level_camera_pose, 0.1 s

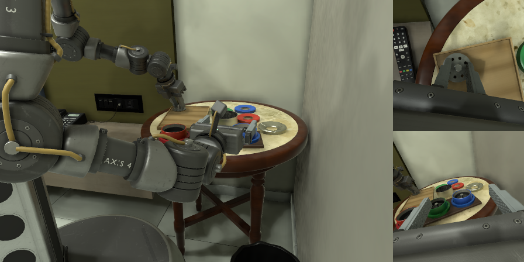R 72 262 678, 38 0 92, 92 0 -38, 110. L -86 361 1162, 27 87 41, 84 0 -55, 28. Base. Camera 532, -1 38 92, 100 4 0
R518566420538500592592500462110 L478590541527587541584500445028 B500500500

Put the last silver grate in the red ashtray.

L478590541527587541584500445003
